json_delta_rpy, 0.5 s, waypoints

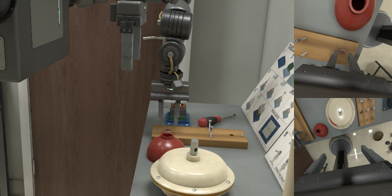R 363 -134 294, 0 0 -100, 0 -100 0, 110. L 439 145 58, 0 0 -100, -100 -4 0, 33. Base. Camera 475 -918 444, -9 95 -29, 99 11 4

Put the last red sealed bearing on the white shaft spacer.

{"right": {"position": {"x": 0.1, "y": 0.2, "z": 0.0}}, "left": {"position": {"x": 0.4, "y": 1.2, "z": -22.2}}}
